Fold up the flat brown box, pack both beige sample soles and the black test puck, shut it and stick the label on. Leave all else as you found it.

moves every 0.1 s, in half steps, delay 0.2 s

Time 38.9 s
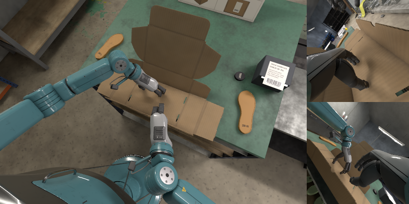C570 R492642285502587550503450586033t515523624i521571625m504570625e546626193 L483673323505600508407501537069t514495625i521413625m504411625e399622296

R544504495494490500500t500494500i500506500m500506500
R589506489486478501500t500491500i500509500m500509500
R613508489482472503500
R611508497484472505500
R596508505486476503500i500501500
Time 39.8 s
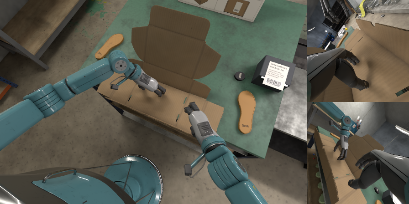C570 R524646284487594533477465591050t515514624i521579625m504579625e563595181 L483673323505600508407501537069t514495625i521412625m504411625e399622296

R566516529485504515500e502488530
R558520529486518519500e500500528
R552524530486526521500
R550528534484528521500
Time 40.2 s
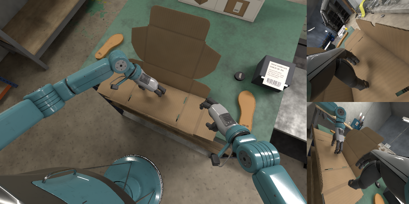C570 R538649289479595523483473595050t515514624i521579625m504579625e564591187 L483673323505600508407501537069t514495625i521412625m504411625e399622296

R549530538484528521500
R547532542486528519500
R541534545487526517500
R536536553489524515500
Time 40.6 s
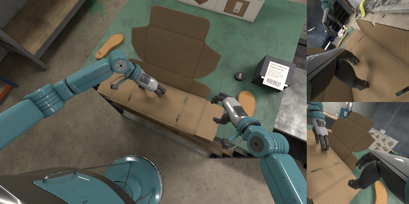C570 R548655296468593518506483598050t515514624i521579625m504579625e562595195 L483673323504600508407501537069t514495625i521412625m504411625e399622296

R531544567491516511500
R524554580
R488552575500502500500
R445542560
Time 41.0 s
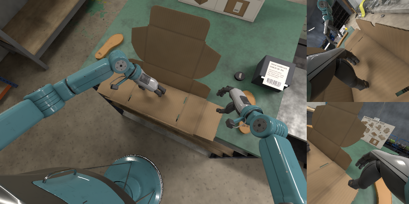C570 R554664309462591516518490598050t515514624i521579625m504579625e555602210 L483673323505600508407501537069t514495625i521412625m504411625e399622296

R434524523503498492500e493494517
R445508480503494486500
R462498447505488484500
R465494437507484485500
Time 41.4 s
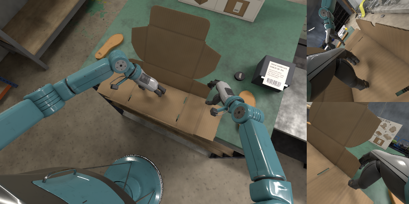C570 R543669314466593517516488598050t515514624i521579625m504579625e553602215 L483673324504600508407501537069t514495625i521412625m504411625e399622296

R466488449509478485500
R466484467511472483500
R467484483512470481500
R466484493511470483500
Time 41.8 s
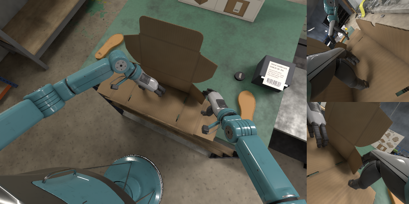C570 R536667303475595519499480598051t515514624i521580625m504579625e559597206 L483673323505600508407501537069t514495625i521412625m504411625e399622296

R466486501511468483500i500499500
R463488507510468481500
R459492513508468481500
R459494517510470481500e492498525
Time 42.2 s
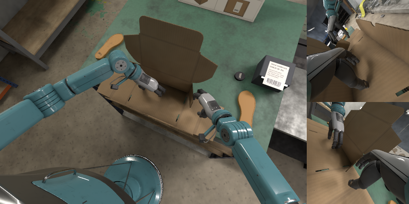C570 R530664303484596523474474593050t515514624i521579625m504579625e559597205 L483673323504600508407501537069t514495625i521412625m504411625e399622296

R460500525508470481500
R463506535508470479500i501501500
R467512542506470478500
R474514544506470478500i500501500
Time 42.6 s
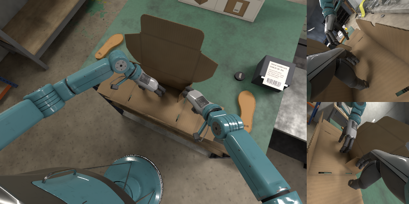C570 R522663308493596526451474583050t515514624i521579625m504579625e556598212 L483673323505600508407501537069t514495625i521412625m504411625e399622296

R482518551506472478500m500501500
R488524555506474478500
R494506548505482484500
R499474534505490490500m500502500
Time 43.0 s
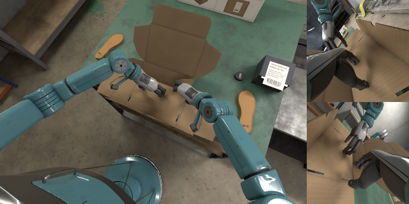C570 R517667319503595530430481568050t515514624i521579625m504578625e549603223 L483673323505600508407501537069t514495625i521412625m504411625e399622296

R503440518502496494500e509462511
R501420508e520446502
R502414504e520444496
R500414502
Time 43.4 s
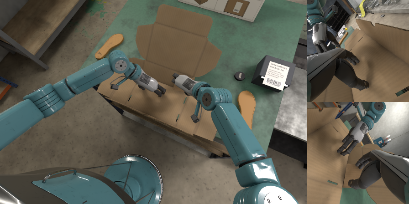C570 R517656322505595532427482566051t515514624i521579625m504580625e549597226 L483673323505600508407501537069t514495625i521412625m504411625e399622296

R500438502m500499500
R502472502
R502496502
hold
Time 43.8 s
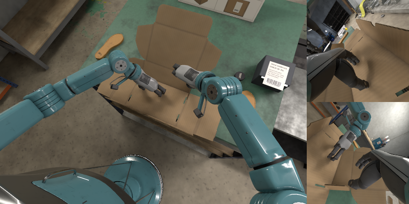C570 R517643322506595531427482566051t515514624i521579625m504580625e551590225 L483673323505600508407501537069t514495625i521412625m504411625e399622296

hold
hold
hold
R500502502e498512498
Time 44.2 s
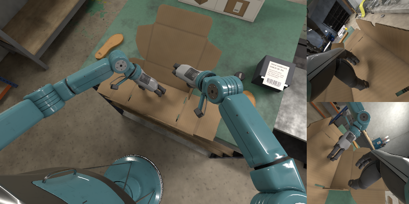C570 R517643322505595531427482566051t515514624i521579625m504579625e551590225 L483673323504600508407501537069t514495625i521412625m504411625e399622296

Re496532496
Re492546493
Re489550493
Re484550495
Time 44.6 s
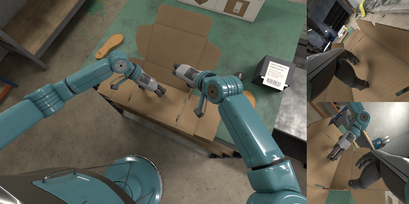C570 R517643322505595531427482566051t515514624i521579625m504579625e550595224 L483673323504600508407501537069t514495625i521412625m504411625e399622296

Re482550497
Re480550498
Re476550500
Re472548502
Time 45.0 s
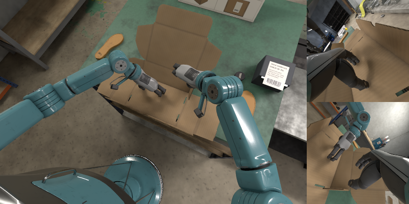C570 R517643322505595531427482566051t515514624i521579625m504579625e547606224 L483673323505600508407501537069t514495625i521412625m504411625e399622296

Re468548503
Re463546505
Re459544509
Re463534507
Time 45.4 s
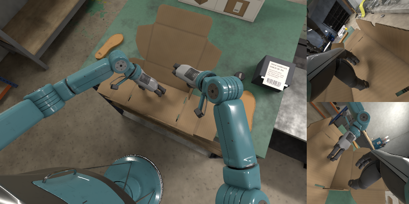C570 R517643322505595531427482566051t515514624i521579625m504579625e540616224 L483673323504600508407501537069t514495625i521412625m504411625e399622296

hold
hold
hold
R507504458500494500500
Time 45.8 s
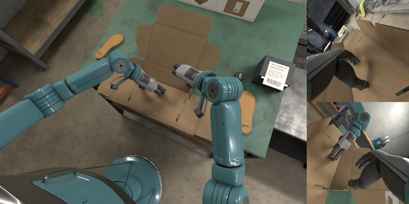C570 R517643322505595531427482566051t515514624i521579625m504579625e535620225 L483673323504600508407501537069t514495625i521412625m504411625e399622296

R513510413498490502500
R517514391498488504500
R514514393496486504500
R512516393496486502500 Lt501498500
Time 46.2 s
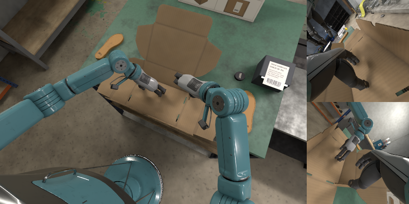C570 R519645307503595531424482562051t515514624i521579625m504579625e541624213 L483673323504600508407501537069t514496625i521412625m504411625e399622296

R514516393498488502500 Li501500500
R517518391502492498500
R517518391509498493500
R515518391511500489500 Lt501499500
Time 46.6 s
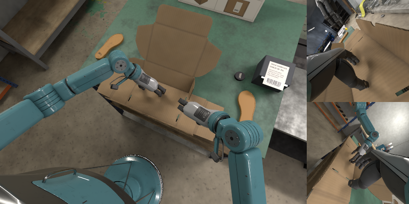C570 R522648285501595531419482556051t515514624i521579625m504579625e547625191 L483673324505600508407501537069t514495624i521412625m504411625e399622296

R510524396513500487500e503474364
R504550424513500489500
R495580458511502491500
R493600483508502495500
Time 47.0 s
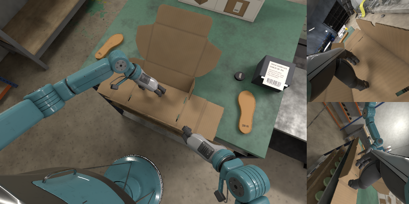C570 R525654264509591541418483555051t515514624i521579625m504579625e548621164 L483673324505600508407501537069t514496624i521412625m504411625e399622296

R494600500504500496500
R516560531500500500500
R535512563496500502500
R538486581492498503500
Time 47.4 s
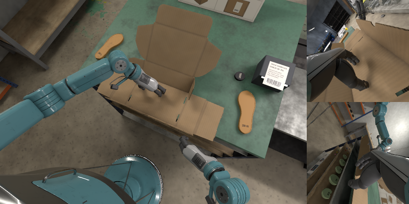C570 R525671264511589544418483555051t515514624i521579625m504579625e542627162 L483673324505600508407502537069t514495624i521412625m504411625e399622296

R525480586487498507500
R497478584485500511500
R470480578481498513500
R447486566475498516500
